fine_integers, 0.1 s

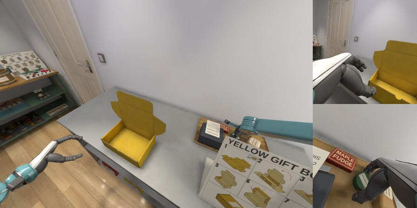R 478 -520 26, -2 3 -100, 56 -83 -3, 72, tips 15 3 124, 21 91 126, 4 90 125. L 382 326 162, 42 -74 -52, -91 -34 -24, 62, tips 15 -9 125, 21 -86 125, 4 -85 125. Base. Camera 129 -4 601, 77 -4 -64, -5 -100 0
47821,-51959,2647,-29688,-9171,86,7249,1498,303,12422,2108,9075,12570,449,9029,12548,38172,32563,16187,19220,-15364,12766,6176,1476,-868,12453,2145,-8556,12538,374,-8532,12547,0,0,0

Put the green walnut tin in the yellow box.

47800,-51969,2660,-29687,-9166,87,6218,1498,903,12422,2108,8675,12570,449,8529,12548,38171,32563,16187,19220,-15362,12767,6158,1486,-907,12420,2148,-8535,12538,375,-8597,12549,-2,25,0
